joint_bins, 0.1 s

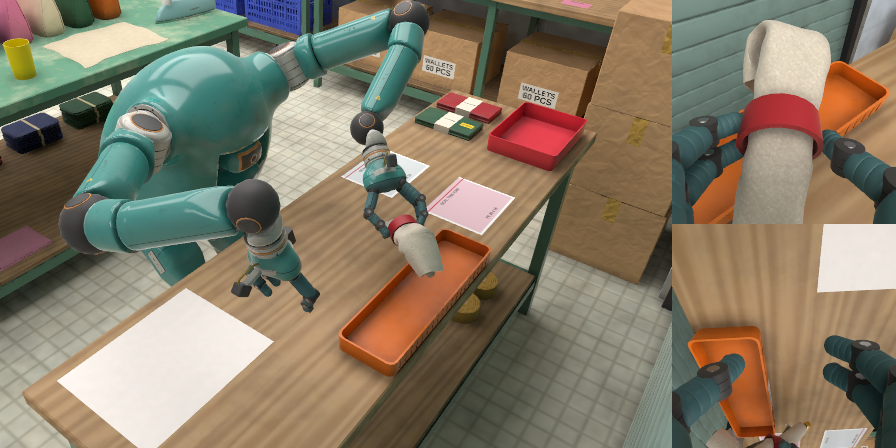R joints 104 82 -47 79 -70 103 28, 561 -329 176, -2 32 -95, -100 -1 2, 59, tips 0 -39 146, 12 38 147, -12 38 147. L joints 147 59 -117 123 27 -41 -171, 589 -9 137, 71 -48 -51, -60 -79 -9, 53, tips 0 34 145, 12 -36 146, -12 -36 146. Torso joints 318. Base. Camera 1033 -882 867, -45 66 -60, 81 59 3

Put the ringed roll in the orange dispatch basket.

128 128 128 128 128 128 128 120 128 128 128 128 128 128 128 128 128 142 119 108 114 125 162 129 77 128 128 128 128 128 128 128 128 128 128 128 128 128
